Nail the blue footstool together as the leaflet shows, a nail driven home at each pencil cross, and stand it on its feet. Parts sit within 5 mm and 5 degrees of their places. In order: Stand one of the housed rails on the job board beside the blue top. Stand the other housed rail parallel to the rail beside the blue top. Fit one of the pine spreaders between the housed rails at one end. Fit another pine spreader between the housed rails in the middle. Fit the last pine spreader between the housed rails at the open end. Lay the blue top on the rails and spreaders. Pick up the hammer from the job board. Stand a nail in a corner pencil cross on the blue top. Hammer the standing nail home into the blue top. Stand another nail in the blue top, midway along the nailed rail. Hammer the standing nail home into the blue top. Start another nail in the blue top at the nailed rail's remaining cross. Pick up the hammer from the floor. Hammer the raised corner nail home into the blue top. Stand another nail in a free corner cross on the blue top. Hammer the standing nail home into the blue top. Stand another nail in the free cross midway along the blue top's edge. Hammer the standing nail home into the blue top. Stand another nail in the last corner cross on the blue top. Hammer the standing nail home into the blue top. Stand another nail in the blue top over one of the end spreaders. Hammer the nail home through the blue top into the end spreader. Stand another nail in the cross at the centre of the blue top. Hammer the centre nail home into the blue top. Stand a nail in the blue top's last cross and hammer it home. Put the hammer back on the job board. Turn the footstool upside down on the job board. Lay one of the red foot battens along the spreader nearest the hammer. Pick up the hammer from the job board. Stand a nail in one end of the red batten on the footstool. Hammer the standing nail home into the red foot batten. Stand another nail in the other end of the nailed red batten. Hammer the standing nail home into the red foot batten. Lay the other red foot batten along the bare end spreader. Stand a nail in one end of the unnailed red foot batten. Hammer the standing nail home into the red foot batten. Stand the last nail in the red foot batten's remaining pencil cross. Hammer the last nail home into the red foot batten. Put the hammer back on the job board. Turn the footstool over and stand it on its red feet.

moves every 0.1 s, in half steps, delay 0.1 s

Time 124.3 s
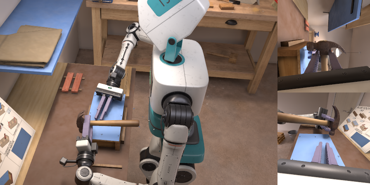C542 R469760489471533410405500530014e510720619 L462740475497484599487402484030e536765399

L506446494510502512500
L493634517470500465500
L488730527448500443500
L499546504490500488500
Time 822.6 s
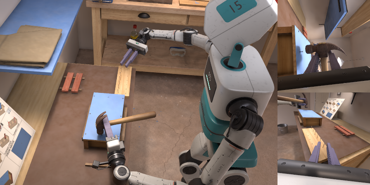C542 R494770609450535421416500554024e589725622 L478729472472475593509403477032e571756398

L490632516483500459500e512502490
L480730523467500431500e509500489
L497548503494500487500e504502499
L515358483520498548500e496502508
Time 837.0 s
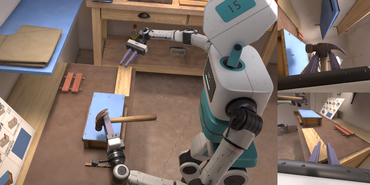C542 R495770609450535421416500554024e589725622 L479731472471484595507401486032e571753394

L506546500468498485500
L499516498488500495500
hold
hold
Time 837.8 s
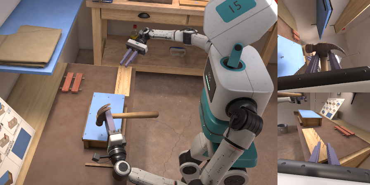C542 R495770609449535421416500554024e589725622 L480726472473473593510404475032e572756398

L488640516480500458500e511498488
L483730524466500431500e506494486
L497548503493500485500e503500497
L514358483516498545500e497500503
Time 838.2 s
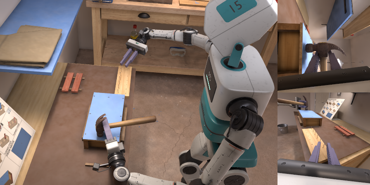C542 R495769609449535421416500554024e589725622 L479747475469490595489402486032e573756396

L512332479526500550500e490502509
L511442494507502517500
L490634516481500460500
L480728523467500431500
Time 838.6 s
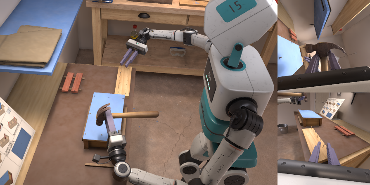C542 R495770609449535421416500554024e589725622 L479738474470483594498402481031e573756397

L497550503493500485500e503498495
L515358483517498547500e496498501
L513330481526500550500e490502509
L509438495507502517500
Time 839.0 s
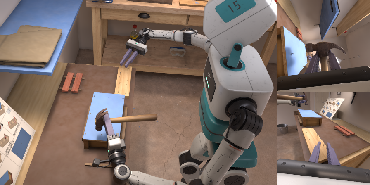C542 R495770609449535421416500554024e589725622 L480727472473474593509403476031e572756397

L490632514483500459500
L480730523467500431500
L497550505494500487500e505498496
L516358484517498547500e499498503
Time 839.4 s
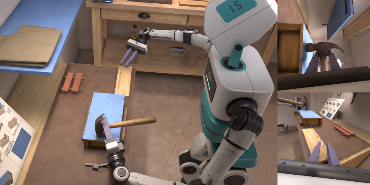C542 R495769609449535421416500554024e589725622 L479747475469490595489402486031e573755396

L512330479526500550500e492502509
L508438493507500517500
L490632516483500461500
L481728525468500432500
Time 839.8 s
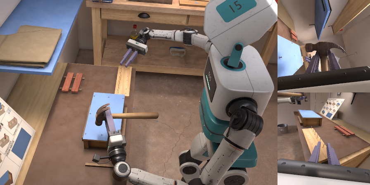C542 R495770609449535421416500554024e589725622 L479738474470483594497402481030e573756396

L497548503494500487500e503498495
L515358483517498547500e498498501
L512330479526500550500e492502509
L511438494507502517500
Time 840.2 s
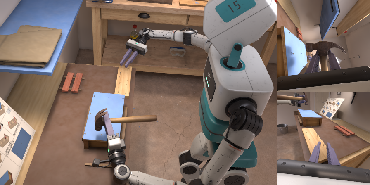C542 R495770609449535421416500554024e589725622 L480727472473474593509403476030e572755397

L490630516483500459500
L480728523467500431500
L497548503494500487500e503500497
L515358483518498549500e499500503
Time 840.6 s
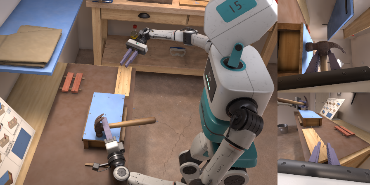C542 R495769609449535421416500554024e589725622 L479747475469490595488402486030e573755396

L513330481527500552500e493502511
L511438494507500517500
L490632514483500459500
L480728523467500431500
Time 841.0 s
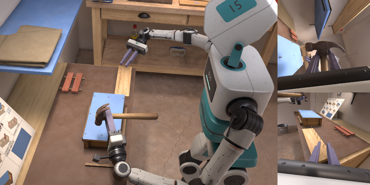C542 R495770609449535421416500554024e589725622 L479739474470483594497402482030e573756396

L497548505496500487500e503500497
L516356484518498549500e497500503
L513330481526500550500e491504511
L508438493507502517500e492496502
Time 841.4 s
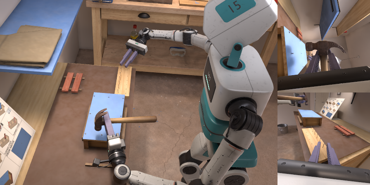C542 R495770609449535421416500554024e589725622 L480727472473475593509403476030e572756397

L490632514483500461500e510500491
L480728523468500432500
L497548505494500487500
L516358484517498547500e499502504
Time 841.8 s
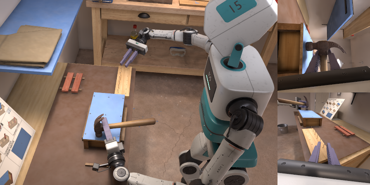C542 R495769609449535421416500554024e589725622 L479747475469490595489402486030e573755396

L513330481526500550500
L510438493507500517500
L490632514481500460500
L480728523467500431500e505496490
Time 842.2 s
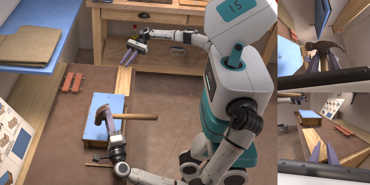C542 R495770609449535421416500554024e589725622 L479739474470484594497402482030e573755396

L497548505496500487500e503500497
L516364484512498544500e499498496
L512372484496500539500e493478473
L509488495461500504500e488450443
